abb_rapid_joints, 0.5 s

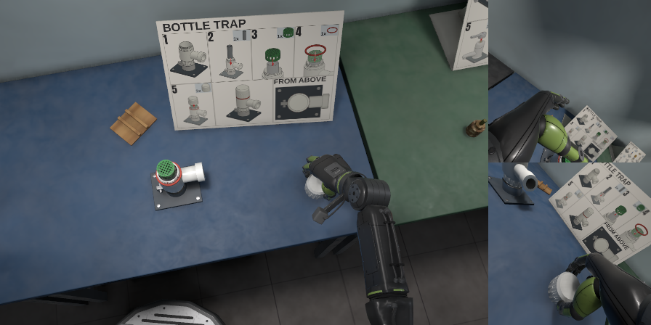R joints 75 69 -81 77 107 -52 -37, 535 -419 41, 0 0 -100, 81 58 0, 53, tips 15 13 124, 24 80 125, 6 81 125, -10 40 60, -21 40 55. L joints 71 56 -17 138 66 -89 139, 416 171 424, 53 -83 -18, -79 -56 24, 96, tips 15 12 123, 21 -106 124, 4 -106 125, -13 -107 122, -28 -104 102. Torso joints 405. Base. Camera 206 -273 1096, 33 4 -94, 8 -100 -1
T_ROB_R: MoveAbsJ [74.9,69.4,-81.4,76.9,107.5,-51.6,-36.9], vmax, fine, tool0;
T_ROB_R: g_MoveTo 52.9;
T_ROB_R: Set_thumb [14.8,12.6,124.3];
T_ROB_R: Set_index [23.8,80.5,125.4];
T_ROB_R: Set_middle [6.4,80.6,124.8];
T_ROB_R: Set_ring [-9.7,39.7,60.0];
T_ROB_R: Set_little [-21.1,39.8,54.5];
T_ROB_L: MoveAbsJ [70.8,56.4,-17.1,138.5,66.3,-89.4,139.1], vmax, fine, tool0;
T_ROB_L: g_MoveTo 96.0;
T_ROB_L: Set_thumb [15.1,12.0,123.1];
T_ROB_L: Set_index [21.1,-105.6,124.2];
T_ROB_L: Set_middle [4.0,-106.2,125.3];
T_ROB_L: Set_ring [-12.6,-106.9,121.5];
T_ROB_L: Set_little [-28.1,-104.4,102.2];
Set_torso [404.9];
Set_base [0.0,0.0,0.0];

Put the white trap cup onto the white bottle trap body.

T_ROB_R: MoveAbsJ [79.8,68.7,-79.5,75.3,110.1,-60.6,-42.0], vmax, fine, tool0;
T_ROB_R: g_MoveTo 37.9;
T_ROB_R: Set_thumb [15.4,27.1,122.4];
T_ROB_R: Set_index [22.7,72.9,124.6];
T_ROB_R: Set_middle [6.3,72.9,123.2];
T_ROB_R: Set_ring [-9.7,40.7,57.5];
T_ROB_R: Set_little [-21.2,40.9,52.2];
